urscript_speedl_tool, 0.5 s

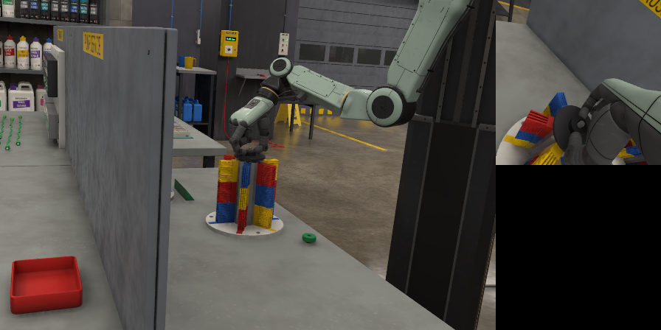R 25 306 1430, 1 100 0, -79 0 -62, 16, tips 23 31 129, 23 79 130, 8 53 78, -13 51 70. Base. Camera 510, 2 23 97, 100 -7 0

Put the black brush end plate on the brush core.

speedl(in_tool([0.001, 0.000, 0.013, 0.00, 0.00, 0.00]), a=5)
rq_move(220)
set_thumb([0.000, -0.004, 0.003])
set_index([-0.002, 0.009, 0.003])
set_middle([0.000, 0.000, 0.000])
set_ring([0.000, 0.000, 0.000])
set_base([0.000, 0.000, 0.000])
